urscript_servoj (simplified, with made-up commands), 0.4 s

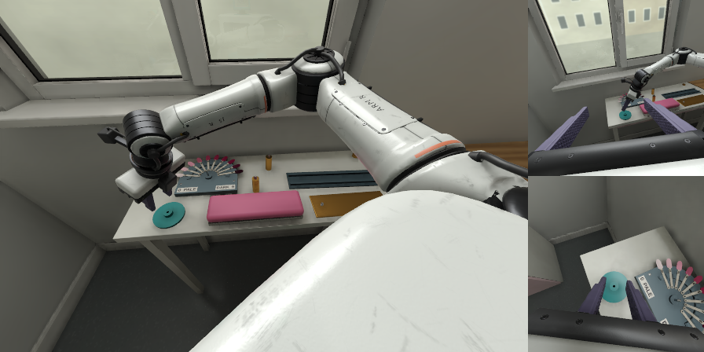R joints 100 23 -103 97 -104 63 56, 549 -20 82, 40 18 -90, 41 -91 0, 46. L joints 25 52 48 144 -71 94 17, 327 237 367, 70 -64 -33, -67 -74 2, 128. Torso joints 278. Base. Head -40 45. Camera 133 -52 469, 55 -45 -71, -64 -77 0
right: servoj([1.7396, 0.3982, -1.8030, 1.6999, -1.8118, 1.1052, 0.9689])
right: rq_move(163)
left: servoj([0.4414, 0.9066, 0.8367, 2.5094, -1.2351, 1.6428, 0.2937])
left: rq_move(0)
set_torso([0.278])
set_base([0.000, 0.000, 0.0000])
set_head([-0.6910, 0.7828])

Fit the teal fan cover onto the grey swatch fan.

right: servoj([1.6936, 0.3821, -1.8265, 1.6918, -1.8692, 1.0717, 0.9948])
set_base([0.000, 0.000, -0.0001])
set_head([-0.6888, 0.7823])
